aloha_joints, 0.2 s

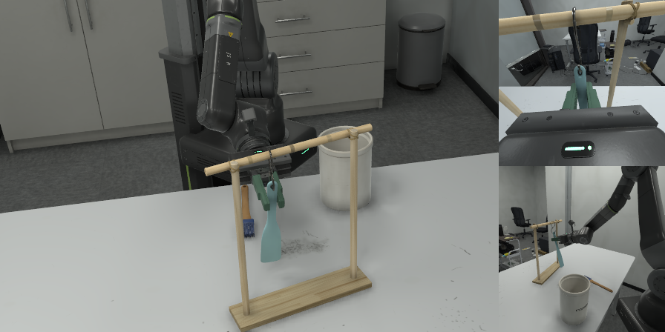R joints 60 34 98 139 33 31, 474 -463 981, 76 -60 -24, -62 -78 0, 16. Torso joints 379. Camera 1123 -1253 1677, -57 64 -52, 78 63 -8
[1.051, 0.589, 1.706, 2.424, 0.581, 0.536, 0.15, 0.379]

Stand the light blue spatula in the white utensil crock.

[1.027, 0.532, 1.669, 2.220, 0.424, 0.749, 0.00, 0.379]
